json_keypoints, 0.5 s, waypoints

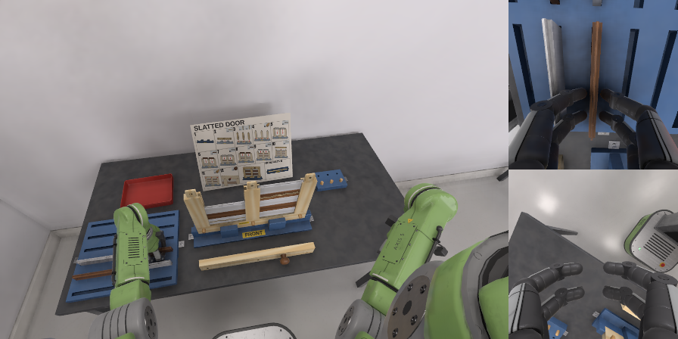R 300 -462 919, -5 -11 -99, -58 82 -6, 25, tips 18 -20 131, 18 20 131, -18 20 130, -18 -20 131. L 468 292 757, 0 1 -100, 100 2 0, 19, tips 18 17 147, 18 -17 146, -18 -17 146, -18 17 146. Base. Head -9 52. Camera 107 -12 1629, 61 -9 -78, -15 -99 0
{"right": {"points": [306.5, -449.6, 1037.7, 312.9, -480.6, 919.8, 287.2, -444.1, 917.3], "thumb": [18.4, -20.3, 130.7], "index": [18.4, 20.4, 130.6], "middle": [-18.4, 20.0, 130.5], "ring": [-18.4, -20.1, 130.5]}, "left": {"points": [467.2, 290.9, 877.1, 486.9, 292.6, 757.2, 448.1, 291.8, 757.1], "thumb": [18.4, 17.5, 146.5], "index": [18.4, -17.4, 146.4], "middle": [-18.4, -16.7, 146.4], "ring": [-18.4, 16.8, 146.1]}, "base": [0.0, 0.0, 0.000], "head": [-0.150, 0.900]}

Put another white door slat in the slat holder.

{"right": {"points": [306.3, -449.9, 1037.7, 312.8, -480.7, 919.7, 287.2, -444.3, 917.2], "thumb": [18.4, -20.5, 130.2], "index": [18.4, 20.3, 130.6], "middle": [-18.4, 19.3, 130.5], "ring": [-18.4, -20.3, 130.6]}, "left": {"points": [467.9, 290.3, 906.8, 488.2, 292.0, 786.8, 448.1, 291.1, 786.7], "thumb": [18.4, 18.1, 146.4], "index": [18.4, -19.0, 146.3], "middle": [-18.4, -17.9, 146.3], "ring": [-18.4, 18.2, 146.0]}, "base": [-0.1, -0.2, 0.000]}
